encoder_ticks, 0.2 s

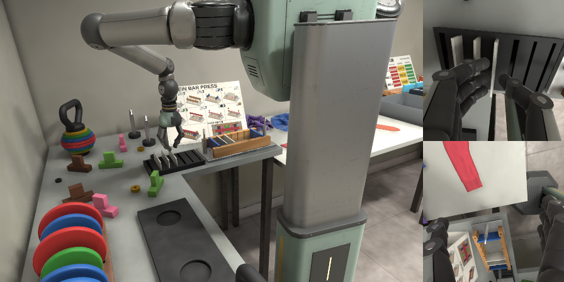R joints 126 55 -130 121 -71 12 -30, 453 -305 261, 1 0 -100, -100 -2 -1, 126, tips 0 -75 145, 23 74 147, 0 74 147, -23 74 147. L joints 94 59 -123 114 -65 -11 -118, 417 338 90, -1 5 -100, 17 -98 -5, 12, tips 0 16 145, 23 -14 147, 0 -14 147, -23 -14 147. Torso joints 905. Base. Camera -644 431 548, 89 -22 -39, -26 -96 -4
3479,2671,566,3421,1238,2180,1701,126,0,-75,145,23,74,147,0,74,147,-23,74,147,3117,2721,647,3349,1314,1917,709,12,0,16,145,23,-14,147,0,-14,147,-23,-14,147,905,0,0,2048

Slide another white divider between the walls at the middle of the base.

3479,2671,566,3421,1238,2180,1701,126,0,-75,145,23,74,147,0,74,147,-23,74,147,3090,2706,642,3330,1336,1900,698,12,0,15,145,23,-14,147,0,-14,147,-23,-14,147,905,0,0,2048
